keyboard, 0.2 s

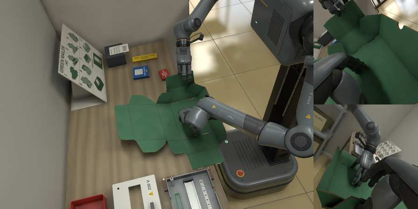R 44 841 877, -3 95 -31, -8 -31 -95, 49, tips 17 14 123, 26 79 125, 6 79 124, -13 41 67. L 38 960 677, -2 100 3, 32 3 -95, 96, tips 17 12 121, 29 -106 123, 6 -107 124, -13 -40 67. Base. Camera 1776, -9 76 64, 99 12 0

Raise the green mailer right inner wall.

R> d7 r6 s37 i4 q2 x2 thumb 0 1 0 L> x8 thumb 1 0 0
